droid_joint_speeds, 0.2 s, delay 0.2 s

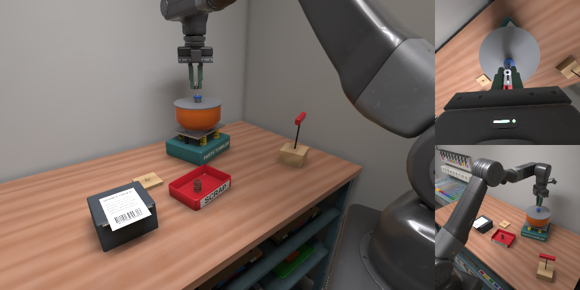R joints 19 57 37 0 86 27, 694 -283 256, 0 1 -100, -72 -70 0, 15. Torso joints 504. Base. Camera 183 348 402, 50 -76 -42, -83 -56 0

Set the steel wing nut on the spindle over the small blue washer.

[0.01, 0.00, -0.01, 0.00, 0.00, -0.01, 1.00, 0.000, 0.000, 0.000, 0.00]
